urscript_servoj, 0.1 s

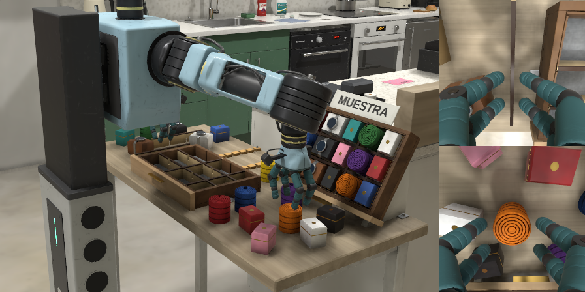R joints 64 79 -89 132 -111 75 146, 331 -273 87, 0 0 -100, 0 100 0, 55, tips 19 -36 131, 19 35 131, -19 35 131, -19 -35 131. L joints 86 92 -114 129 -108 69 -49, 316 350 79, 0 0 -100, 1 -100 0, 17, tips 19 16 131, 19 -17 131, -19 -17 131, -19 17 131. Torso joints 703. Base. Camera -555 -1282 662, 53 79 -32, 83 -55 1
servoj([1.1185, 1.3717, -1.5618, 2.2969, -1.9340, 1.3110, 2.5435]) # right
rq_move(130) # right
set_thumb([0.019, -0.036, 0.131]) # right
set_index([0.019, 0.035, 0.131]) # right
set_middle([-0.019, 0.035, 0.131]) # right
set_ring([-0.019, -0.035, 0.131]) # right
servoj([1.5012, 1.6102, -1.9871, 2.2558, -1.8910, 1.1982, -0.8584]) # left
rq_move(217) # left
set_thumb([0.019, 0.016, 0.131]) # left
set_index([0.019, -0.017, 0.131]) # left
set_middle([-0.019, -0.017, 0.131]) # left
set_ring([-0.019, 0.017, 0.131]) # left
set_torso([0.703])
set_base([0.000, 0.000, 0.0000])

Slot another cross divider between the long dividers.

rq_move(129) # right
set_index([0.019, 0.036, 0.131]) # right
set_middle([-0.019, 0.036, 0.131]) # right
set_ring([-0.019, -0.036, 0.131]) # right
servoj([1.4413, 1.5458, -2.0302, 2.1917, -1.9403, 1.1029, -0.8261]) # left
set_index([0.019, -0.016, 0.131]) # left
set_middle([-0.019, -0.016, 0.131]) # left
set_base([0.000, 0.000, -0.0001])
